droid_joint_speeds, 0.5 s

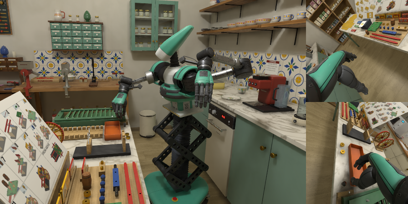R joints 77 20 -70 106 55 -75 31, 456 101 945, -2 0 -100, 66 75 -1, 32, tips 15 23 124, 24 70 125, 7 70 125, -10 40 66, -22 39 59. L joints 77 143 -50 125 93 -75 48, 235 567 1130, 1 0 -100, -57 -82 -1, 96, tips 15 12 123, 21 -106 124, 4 -106 125, -13 -107 122, -28 -104 102. Torso joints 232. Base. Camera 779 1340 1366, -38 -89 -25, -92 39 2

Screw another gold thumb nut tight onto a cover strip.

[0.05, -0.62, -0.18, -0.62, -0.19, 0.12, 0.10, 0.66, 0.000, 0.000, 0.000, 0.000, 0.000, 0.000, 0.000, 0.000, 0.000, 0.000, 0.000, 0.000, 0.000, 0.000, 0.000, 0.00, 0.00, 0.01, 0.00, 0.00, -0.01, 0.00, 0.00, 0.000, 0.000, 0.000, 0.000, 0.000, 0.000, 0.000, 0.000, 0.000, 0.000, 0.000, 0.000, 0.000, 0.000, 0.000, -0.001, 0.000, 0.000, 0.000]
